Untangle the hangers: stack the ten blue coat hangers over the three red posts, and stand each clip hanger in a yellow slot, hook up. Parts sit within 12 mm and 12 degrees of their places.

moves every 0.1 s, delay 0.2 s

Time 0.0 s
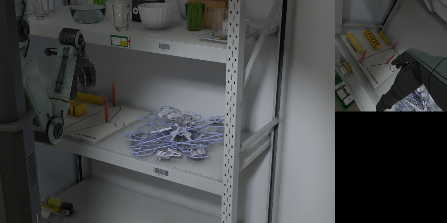C521 R415666751500600500515500599115t519487648i527625649m505626650r484626645e397679674

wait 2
Ri501500500m501500500r500488501
Ri502500500m502500500r500451492
Ri503500500m502500500r502431465
Rm502500500r503443438
Rr504475447
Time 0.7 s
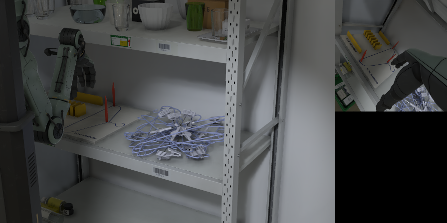C521 R415666751500600500515500599115t519487648i529625649m507626650r483573633e397679674

hold
Rr500500492
Ri500499500
R498500500500501499500t500504501i500494501m500496500
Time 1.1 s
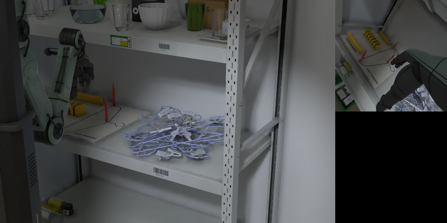C521 R415666751500600500515500599115t519487647i530625649m508626650r487548581e397679674

R495500500501502498500t500507501i500491501m500493500
R488501500502506496500t500509501i500489500m500490500
R478502500503511492500t500510500i500490500m500490500
R473502500504513490500t500510500i500490500m500490500
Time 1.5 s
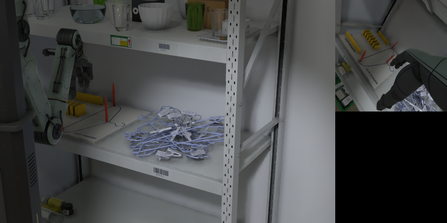C521 R413666751503600501519498598103t520494649i530614650m508618650r487548580e394680673

R473501499504513490500t500510500i500490500m500490500
R475501499505513490500t500510500i500496500m500489500
R480501496505514489500t500505500i500496500m500495500
R490499488505515487500t500504500m500496500
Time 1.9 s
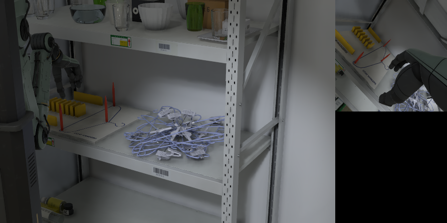C521 R402666751519598506538487592077t520507649i530603650m508605650r487548580e383682667

R499497481505517486500t500504500
R508495475506518486500t500499500i501500500m500499500
R516494471506518485500t500501500i500499500m500499500
R519493470505518485500i500500499
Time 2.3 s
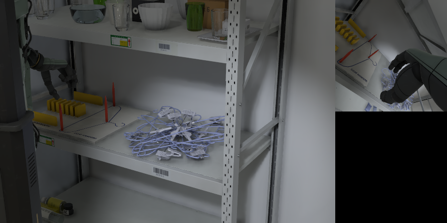C521 R401665743540591507556470577070t520511649i531601650m508601650r487548580e378684657

R518494471505517486500t500501500i500500499
R513496480504512490500i500501500
R507498489501507494500
R504500496
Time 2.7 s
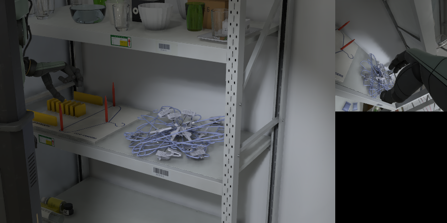C521 R409661731558581503564452560070t520512649i531601649m508601650r487548580e379686648

hold
R500500500500501500500
R500500499
hold
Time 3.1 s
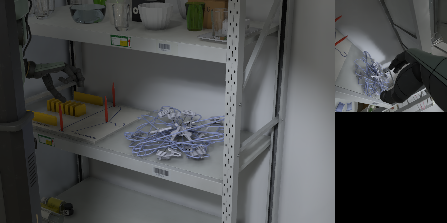C521 R410661730560580501565450558070t520512649i531601650m508601650r487548580e379686647

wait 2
B500500498
B500500489
B500500475
R501500500 B500500462
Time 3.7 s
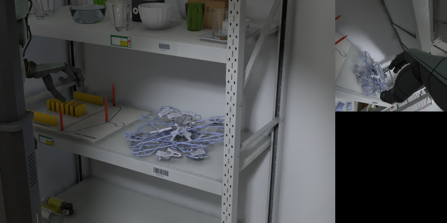C521 R411661730560580500565450557070t520512649i531601650m508601650r487548580e380686647

B500500453
R501500500 B500500447
B500500446
B500500448
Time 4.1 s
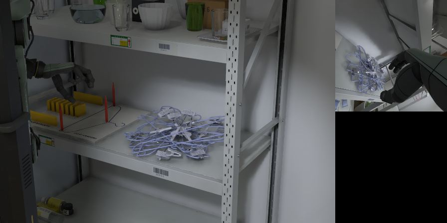C521 R424661725560580493572450549070t520512649i531601650m508601650r487548580e384686647

B500500455
B500500465
B500500478
B501500491
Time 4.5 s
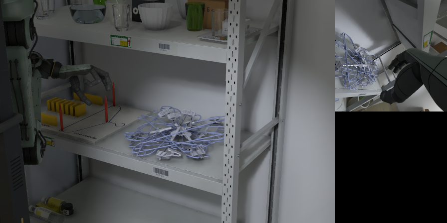C521 R440661717558580484579451537070t520512649i531601650m508601650r487548580e387686646

R499500501 B510500499
R499500501 B522500501
B529500501
B526500501
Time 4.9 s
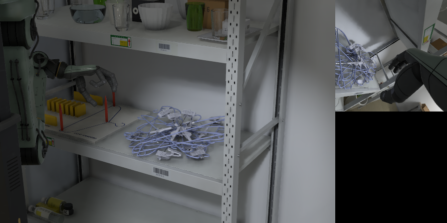C521 R443661717558580483579450535070t520512649i531601650m508601650r487548580e390686650

B515500500
hold
B500500500
B501500500
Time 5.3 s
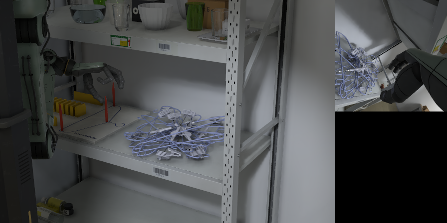C521 R448662727557580482580451535070t520512649i531601650m508601650r487548580e393686657

B503500500
B504500500
B505500500
B506500500
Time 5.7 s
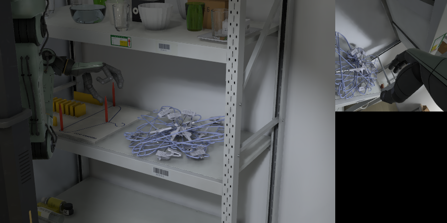C521 R448662727558580482579451535070t520512649i531601650m508601650r487548580e394686658

B506500500
B507500500
B508500500
B508500500
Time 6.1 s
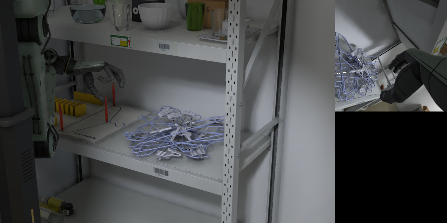C521 R449661729558580482579450535070t520512649i531601650m508601650r487548580e395686660

B508500500
B509500500
B510500500
B510500500
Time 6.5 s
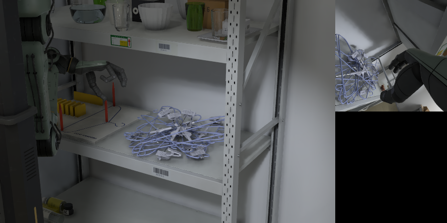C521 R451661732558580482579450535070t520512649i531601650m508601650r487548580e396686664

B510500500
B511500500
B511500500
B510500500
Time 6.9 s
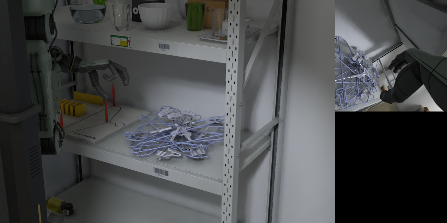C521 R453661737558580482579450535070t520512649i531601650m508601650r487548580e399686668

B510500500
B511500500
B510500500
B509500500
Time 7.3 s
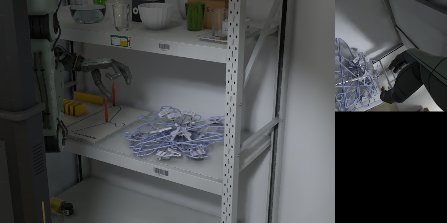C521 R455661741558580482579450535070t520512649i531601650m508601650r487548580e401686672

B509500500
B509500500
B509500500
B508500500
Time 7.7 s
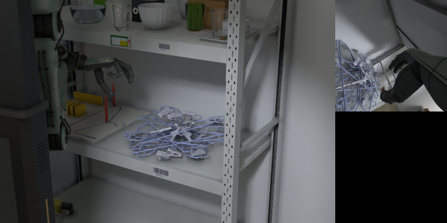C521 R456661745558580482579450535070t520512649i531601650m508601650r487548580e402686676

B507500500
B506500500
B506500500
B505500500
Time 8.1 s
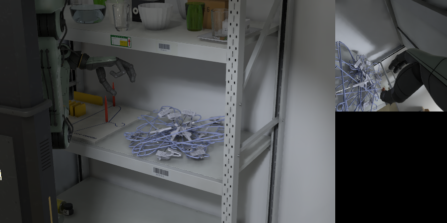C521 R458661748558580482579451535070t520512649i531601650m508601650r487548580e404686679

B504500500
B503500500
hold
B501500500
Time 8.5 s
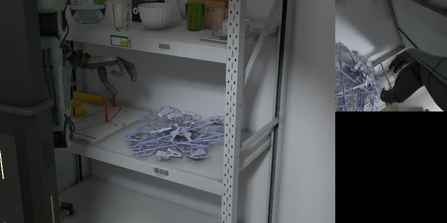C521 R459661750558580482579451535070t520512649i531601650m508601650r487548580e405686681

hold
hold
hold
hold
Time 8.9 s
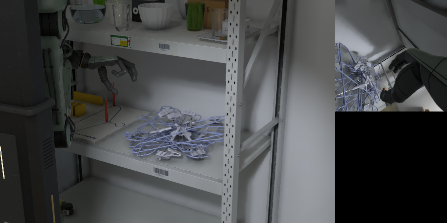C521 R459661750558580482579450535070t520512649i531601650m508601650r487548580e405686681

hold
hold
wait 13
R503504498501501502500t500502500i500497500m500497500
R507510494503503505500t500506500i500494500m500494500
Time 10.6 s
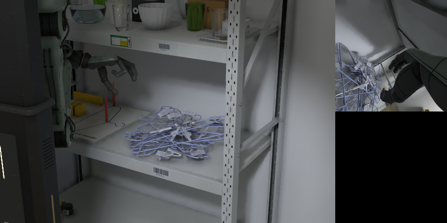C521 R459661750558580482579450535070t520512649i531601650m508601650r487548580e405686681

R516520489505507510500t500509500i500491500m500491500
R523529484508510515500t500510500i500490500m500490500
R524531481509511517500t500510500i500490500m500490500
R523529481509510516500t500510500i500489500
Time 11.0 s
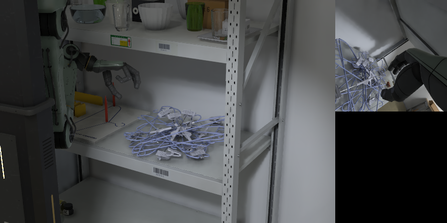C521 R465671745543589484589461523052t520520649i531592650m508591650r487548580e406686678

R522525482509508515500t500508500i500495500m500495500
R520517482509505513500t500503500i500496500m500495500
R519510482509503511500i500499500m500499500
R518508482509502511500t500509498i500494499m500495498r500500498
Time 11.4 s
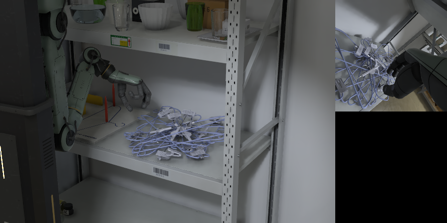C521 R474682738519598493598482508033t520530649i531582650m508583650r487548580e406686674

R516506482509501510500t500502500i500499500m500499500r500501500
R515505483509500509500t500508498i500497499m500495499r500500499
R515504483509500508500t499497501i500502501m500501501r500500501
R515503483509501508500
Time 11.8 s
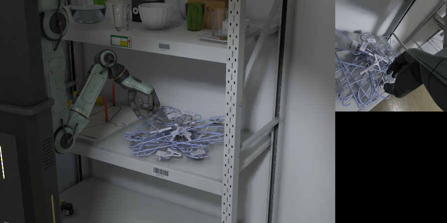C521 R480685730502600507600497505025t520535648i531579649m508579649r487549579e406686673

R516504483509501509500
R516505483509500509500
R516505483509500509500
R514504484508500509500
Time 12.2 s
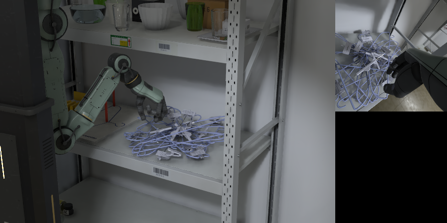C521 R487687723488597521599511506029t519532649i531581650m508580650r487548580e408686673

R511503488506500506500
R508502492503500504500
R503501496501501502500
hold
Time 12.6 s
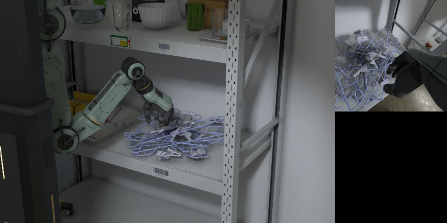C521 R491688718478593531598521508029t519532649i531581650m508580650r487548580e412686674

hold
hold
Rt500497501i500505501m500498498
Rt500485502i498518502m499484487
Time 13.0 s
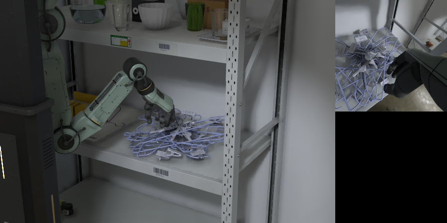C521 R491688718478593531598521507029t519532649i531581650m508580650r487548580e412686674

Rt500470501i494529501m499475467
Rt501467499i494535498m500478453
Rt501471497i492525496m501490463
Rm501498477
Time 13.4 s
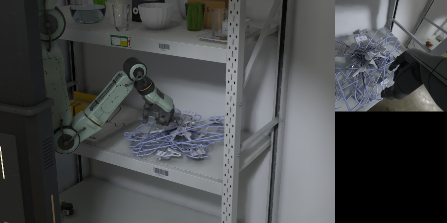C521 R491688718478593531598521507060t519504651i526613652m507554614r487548580e412686674

Rm500500490
Ri499501499m500500495
Rt499502500i499499500m500500498
R500500501500498499500t499505501i499496501
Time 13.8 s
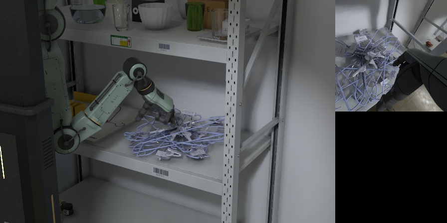C521 R491688718478593531598521507081t520488648i520624649m508553591r487548580e412686674

R501499503499496498500t500508501i500496500
R503499508498491494500t500510501i500494500
R505499513496484489500t500511500i500493499
R505499516495481487500t500510500
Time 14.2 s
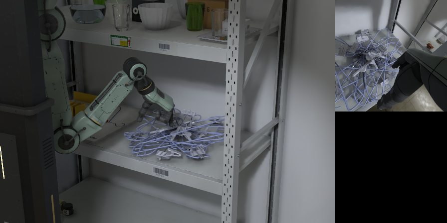C521 R492688720480594528598516514066t520497649i520612652m508553590r487548580e412686674

R505499517495480486500t500510500
R505499516496479486500t500509497i500497499
R504499516496480486500t501510490i500493500
R504499516495479486500t502510484i500491495
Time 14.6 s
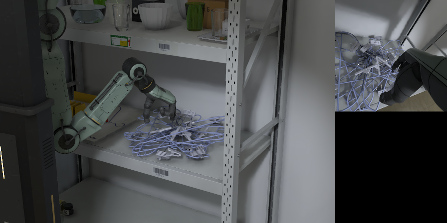C521 R495688726494599515590499543051t520510648i520608650m508553590r487548580e412686674

R505500517495478485500t501507486i500490489
R506500517496479486500t501506490i501491485
R505501516496480486500t501507495i502492486
R503508518495480486500t501509498i502492492
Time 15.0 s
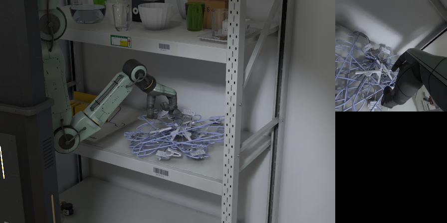C521 R498688733512599508570486570032t521522631i520593639m508553590r487548580e411686674

R501515521494480487500t500510499i501491497
R501522524494480488500t500506499
R501526525495481488500t500503500i501495500
R500520519496486491500t500499500i501495500
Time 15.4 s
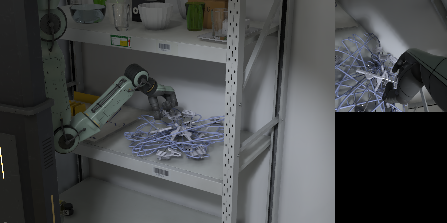C521 R500694743529595505541483590016t522532629i523583631m508552590r487548580e410686674

R499510510498493495500t500499500
R500504504500497498500t500501500
Rt500500499i500498499
Rt501504499i501495498m500500498r500500498
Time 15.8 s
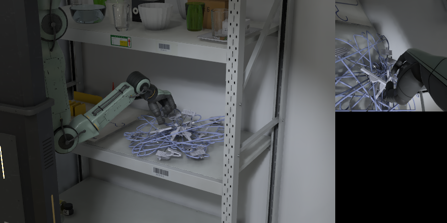C521 R501700748537593506526484595013t522533629i524578631m508552590r487548580e409686674

Rt500502500i499500500m501500500r499500500
Rt500502500i500499500m500500499r499500500
R501504500t500500501i500502501m500500501r500500501
R503510500500501500500i500501500
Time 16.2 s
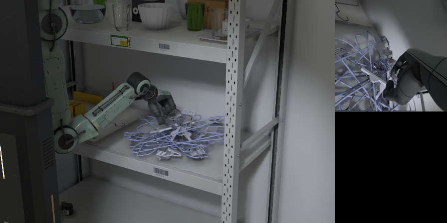C521 R501700748537593506526483595010t522535628i523576630m508552589r486548579e409686674

R506517500
R509522501500501500500
R508519501
R505512500
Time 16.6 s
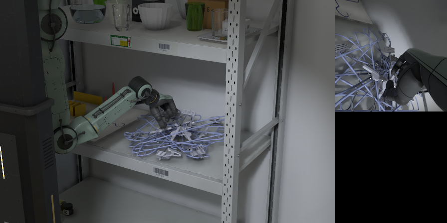C521 R503707749537593505527483595010t522535629i524577630m508552590r487548579e409686674

R502506500
hold
hold
Rt500501499i500499500
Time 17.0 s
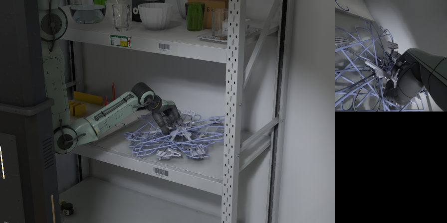C521 R505710749537593505528483595010t522535629i524577630m508552590r487548579e409686674

Rt500505500i500496501
hold
Ri501495500
Ri501494500
Ri501494500
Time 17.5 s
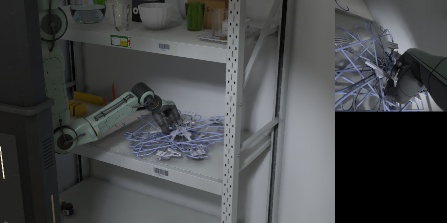C521 R505710749537593505528483595004t523540629i524573631m508552590r487548579e409686674

Rt500502500i501495500
Rt500504500i501494500
hold
Rt500501498i500498498
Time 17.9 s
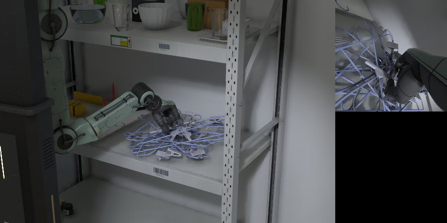C521 R505710749537593505528483595000t522542629i525566632m508552590r487548579e409686674

Rt501507496i501494495m500500497r500500498
Rt501512493i502489492m500499496r500500496
Rt501513493i502488492m500500496
Rt501513494i502487493m500500496r500500496
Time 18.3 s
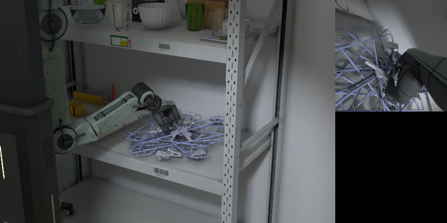C521 R505710749537593505528483595000t523543628i525565630m508552587r487548577e409686674

Rm500500496r500500497
Rm500500496r500500497
Rm500500496r500501497
hold
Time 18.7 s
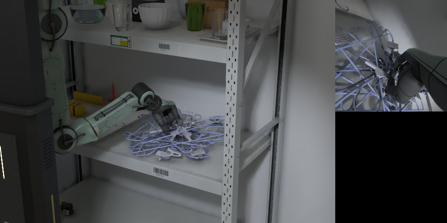C521 R505710749537593505528483595000t523544628i527565631m508552582r487548573e409686674

Rm500500496r500501497
hold
Rt502512494m500501498r500501498
hold
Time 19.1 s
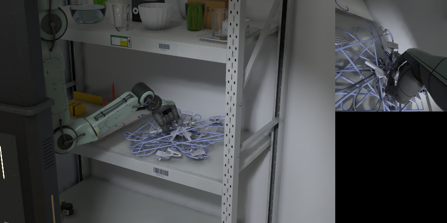C521 R505710749537593505528483595000t523544628i527565631m508552577r486550569e409686674

Rm500501499r500502498
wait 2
R502499503501504500500
R504498506501508499500
R504498506501508499500
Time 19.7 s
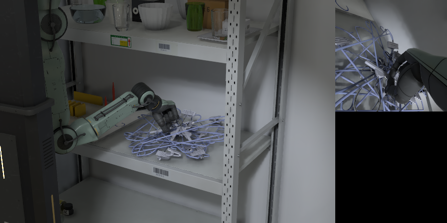C521 R505710749537593505530483594000t523544628i527564630m508554576r486552567e409686674

R504498505501507499500
R503499503500504499500
hold
hold
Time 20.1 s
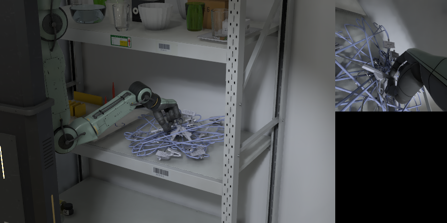C521 R507709751539592502539482590000t522544628i527564630m508554576r486552567e409686674

R504498499501500501500
R508495497501500502500
R510493496502500503500
R510494496502500503500
